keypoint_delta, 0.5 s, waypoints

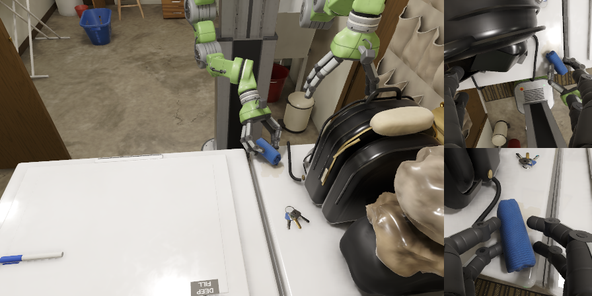R 148 631 623, 30 60 -74, -93 0 -37, 30, tips 18 -28 145, 18 19 144, -18 27 144, -18 -26 145. L 290 395 584, -1 100 -7, -100 0 9, 126, tips 18 74 147, 18 -74 147, -18 -74 147, -18 74 147. Camera 655, 2 71 70, 100 -2 0

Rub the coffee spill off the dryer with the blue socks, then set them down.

R502503524486501494514501505t500512496i499485494m499477493r500524492 L500500499500501500500501500
